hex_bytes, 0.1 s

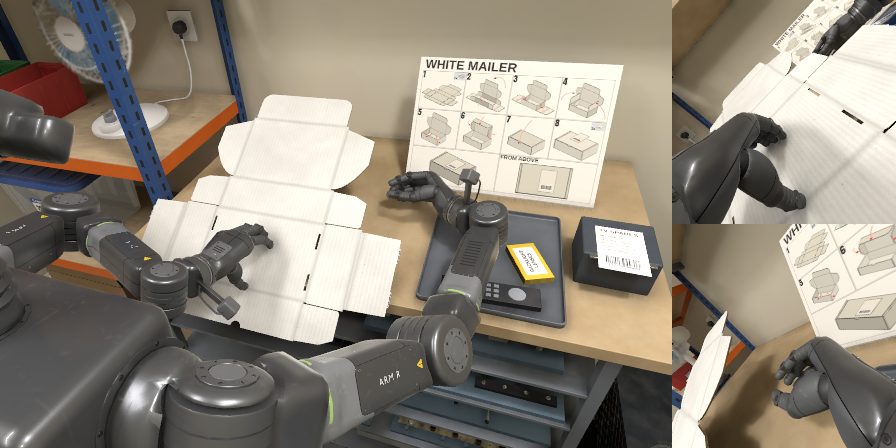R 87 544 798, -94 19 28, 27 -9 96, 14, tips 15 33 125, 21 61 126, 4 61 125, -12 61 122, -27 63 109. L -202 595 640, 19 84 51, -47 53 -70, 80, tips 13 1 125, 21 -92 126, 4 -95 125, -12 -97 122, -28 -97 106. Base. Camera 1470, -4 62 78, 100 7 0

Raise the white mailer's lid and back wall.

8308198C1800800800DBE80080080080080080080080080080080080080080080080080080080080080055D7FD8147FF8007F17FC800800800800800800800800800800800800
